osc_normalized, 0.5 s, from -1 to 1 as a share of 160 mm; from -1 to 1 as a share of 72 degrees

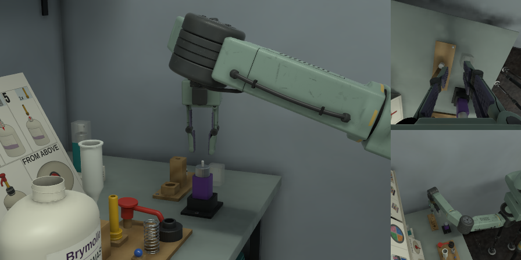R 713 -290 96, 0 -1 -100, -97 -26 0, 32. Base. Camera 261 782 425, 39 -89 -25, -92 -40 0

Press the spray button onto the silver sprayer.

[0.203, 0.101, 0.006, 0.005, 0.002, 0.150, 0.63, 0.000, 0.000, 0.000]
